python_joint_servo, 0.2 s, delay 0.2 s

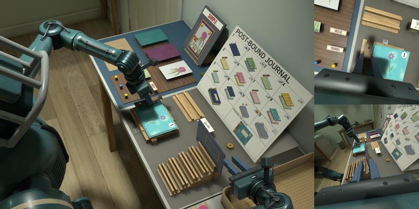R joints 60 27 -21 53 -72 97 -72, 589 -183 170, -1 95 -30, 100 1 0, 18. L joints 94 55 -96 109 76 -75 -124, 508 241 73, 34 -1 -94, 0 -100 1, 19. Torso joints 298. Base. Camera 146 -652 1021, 29 64 -71, 92 -40 0
right.servo_j([1.054, 0.476, -0.370, 0.927, -1.261, 1.690, -1.263])
right.gripper.move(0.018)
left.servo_j([1.645, 0.959, -1.677, 1.894, 1.318, -1.310, -2.166])
left.gripper.move(0.019)
torso.move(0.298)
base.move(0.000, 0.000, 0.000)

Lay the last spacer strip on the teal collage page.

right.servo_j([1.055, 0.477, -0.370, 0.928, -1.261, 1.690, -1.261])
left.servo_j([1.637, 0.960, -1.682, 1.901, 1.313, -1.305, -2.159])
left.gripper.move(0.000)
